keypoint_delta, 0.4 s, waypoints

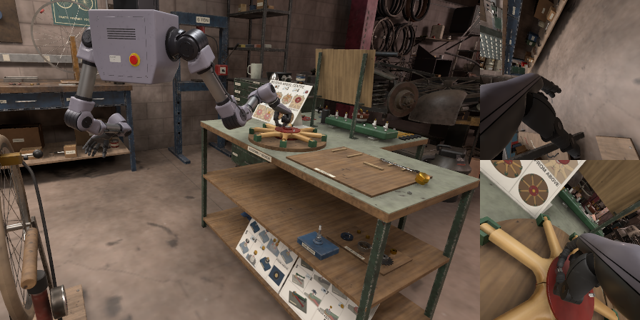R 247 370 1617, 8 99 -11, 88 -2 47, 0, tips 15 35 107, 22 58 110, 5 44 66, -11 40 59, -27 38 54. L -769 564 1594, -18 85 -49, 85 -12 -52, 96, tips 15 12 123, 26 -105 124, 5 -106 125, -16 -106 122, -40 -102 103. Base. Camera 1232, 1 33 94, 100 -4 0

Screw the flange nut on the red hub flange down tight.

R496501502506501512498497479t502507498i499491495m500500497r500502498l500501498 L501500500499500500499500500m500500500 B500500500
